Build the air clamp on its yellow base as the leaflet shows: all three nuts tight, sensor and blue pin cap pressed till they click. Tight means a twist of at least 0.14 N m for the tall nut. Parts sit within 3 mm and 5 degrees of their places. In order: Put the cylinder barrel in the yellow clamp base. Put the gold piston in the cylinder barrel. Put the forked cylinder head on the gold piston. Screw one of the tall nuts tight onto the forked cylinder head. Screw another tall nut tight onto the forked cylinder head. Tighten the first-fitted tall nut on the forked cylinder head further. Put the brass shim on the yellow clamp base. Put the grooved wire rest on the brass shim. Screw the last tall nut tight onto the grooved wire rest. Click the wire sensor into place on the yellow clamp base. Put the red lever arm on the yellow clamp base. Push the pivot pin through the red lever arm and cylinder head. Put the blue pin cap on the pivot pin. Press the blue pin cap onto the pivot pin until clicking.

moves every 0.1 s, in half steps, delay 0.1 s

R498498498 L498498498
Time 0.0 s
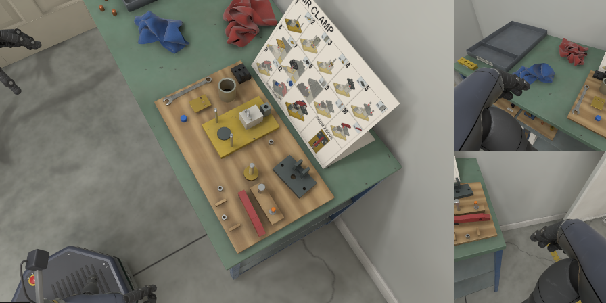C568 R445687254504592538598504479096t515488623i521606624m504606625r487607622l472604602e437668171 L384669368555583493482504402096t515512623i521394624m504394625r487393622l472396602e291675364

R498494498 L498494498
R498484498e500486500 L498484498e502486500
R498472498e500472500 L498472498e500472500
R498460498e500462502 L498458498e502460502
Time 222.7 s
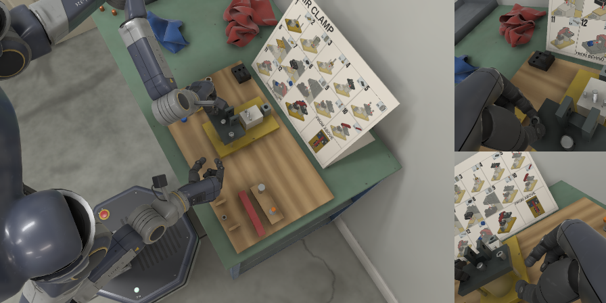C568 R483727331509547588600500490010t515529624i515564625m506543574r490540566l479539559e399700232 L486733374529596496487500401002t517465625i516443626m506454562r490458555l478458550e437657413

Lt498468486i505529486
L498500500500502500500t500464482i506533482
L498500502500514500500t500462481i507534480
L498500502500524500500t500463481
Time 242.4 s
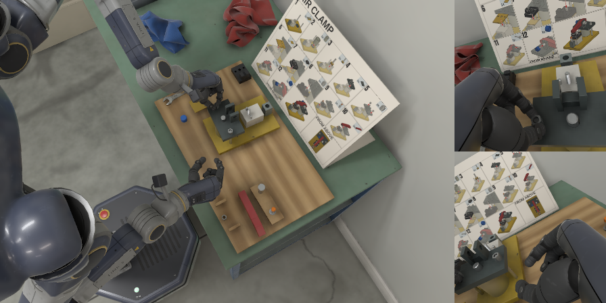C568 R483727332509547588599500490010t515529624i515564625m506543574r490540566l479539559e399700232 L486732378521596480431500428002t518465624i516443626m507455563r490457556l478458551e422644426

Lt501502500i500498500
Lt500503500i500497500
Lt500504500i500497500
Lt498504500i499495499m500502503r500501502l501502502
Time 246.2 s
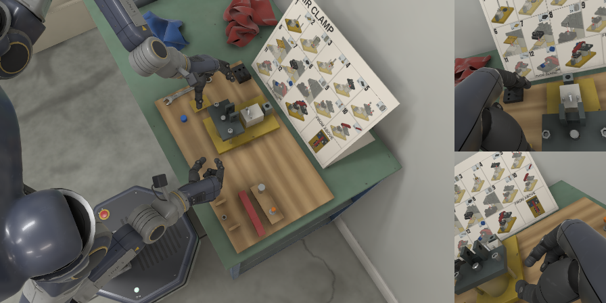C568 R483727332509547588599500490010t515529624i515564625m506543574r490540566l479539559e399700232 L486715377521596479431500428096t515512623i524394624m506393625r490460566l479461559e419630426

L489472509502492502500t500484501i500516501m500512500
L482464514501474506500t500487501m500512500e501470492
L478464515503458510500i500509499m500512500e518474482
L478474515504448515500i500505500m500512500e533484476
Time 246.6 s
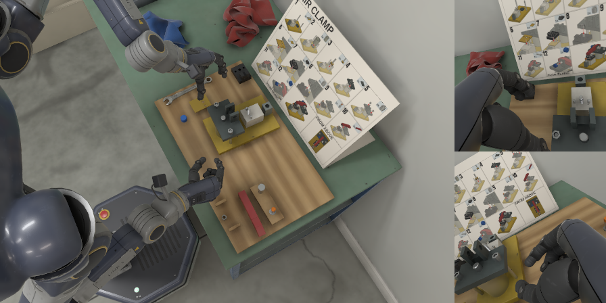C568 R483727332509547588600500490010t515529624i515564625m506543574r490540566l479539559e399700232 L484709380521596483441498419073t515496627i524410625m506406625r490460566l479461559e418626426

L478486517504440515500t500500498i500506500m500511500e540492475
L478496517504438517500t500494499i500505500m500505500e544502471
L480502518504438517500t500499500i500503500e544514473
L480512516504438517500t501487500i499509500m500507499r500499498l500500499e541524477
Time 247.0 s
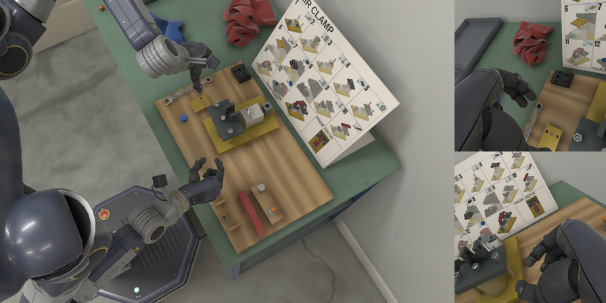C568 R483727331509547588599500490010t515529624i515564625m506543574r490540566l479539559e399700232 L479707385515599494483496402061t515493625i524417625m506417625r490460566l479461559e425624420

L480524516504438517500t500497500i500501500m500501500r499500500l501500500e539530477
L482540514504442515500
L486556512502448512500t500501499r500500501l500500501
L489574511503460510500
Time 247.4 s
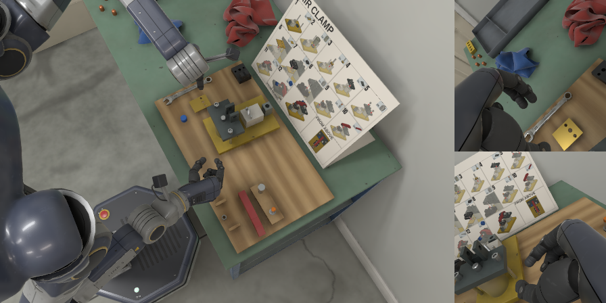C568 R483727331509547588599500490010t515529624i515564625m506543574r490540566l479539559e399700232 L475714389504600500528499404055t515488625i524419625m506419625r490460566l479461559e434631415

L491586507501472508500e524560483
L493588505501482504500
L496582503502490502500
L496564501500494500500
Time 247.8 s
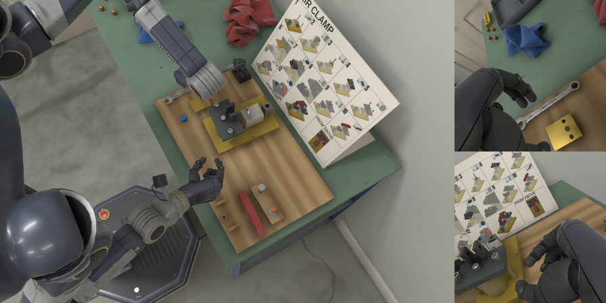C568 R483727331509547588599500490010t515529624i515564625m506543574r490540566l479539559e399701232 L473733390498600502547502412054t515488624i524419625m506418625r490460566l478461560e439645412

L496542499
L496520499
hold
hold
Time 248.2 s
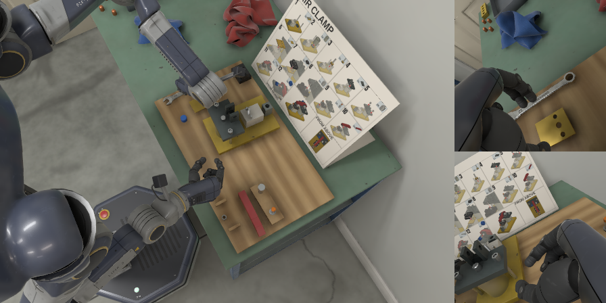C568 R483727331509547588600500490010t515529624i515564625m506543574r490540566l479539559e399701232 L473741391499600502548502413054t515488624i524419625m506418625r490460566l478461560e440652411

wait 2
L498518500e507504491
L498540500
L498548500500502500500
L498546500
